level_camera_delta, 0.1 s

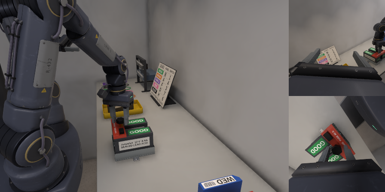R -111 348 661, 0 100 0, -93 0 36, 45. L -346 72 1043, 99 7 -13, -15 39 -91, 110. Camera 484, -1 35 94, 100 4 0

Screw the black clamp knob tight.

R500500500500445500500 L500500500
